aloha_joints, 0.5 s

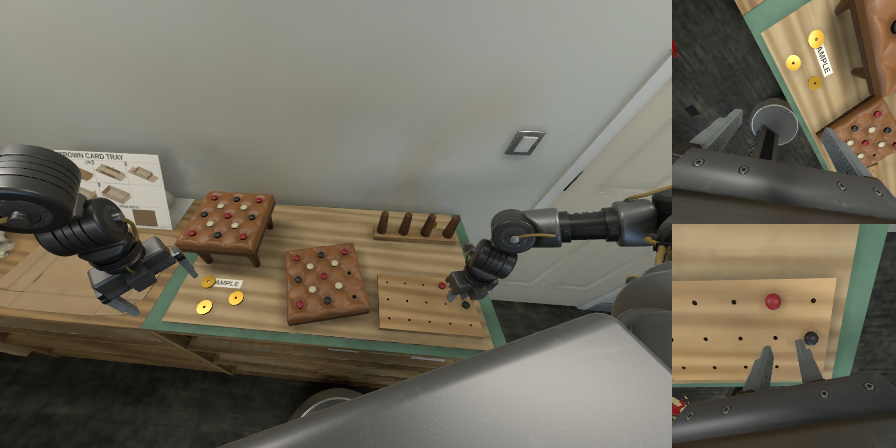R joints 76 73 -117 120 -56 -22 -40, 311 -450 86, 0 0 -100, -15 -99 0, 32. L joints 112 40 -117 125 -70 7 21, 440 271 284, 0 0 -100, 48 -88 0, 110. Torso joints 908. Base. Head -16 49. Camera 125 -22 751, 64 -18 -75, -27 -96 0
[1.948, 0.695, -2.042, 2.173, -1.224, 0.116, 0.360, 1.00, 1.334, 1.279, -2.036, 2.101, -0.977, -0.391, -0.703, 0.29, 0.908, 0.000, 0.000, 0.000, -0.277, 0.850]

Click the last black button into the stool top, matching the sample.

[1.948, 0.694, -2.042, 2.173, -1.224, 0.115, 0.361, 1.00, 1.314, 1.393, -2.030, 2.049, -0.931, -0.349, -0.870, 0.29, 0.908, 0.000, 0.000, 0.000, -0.276, 0.850]
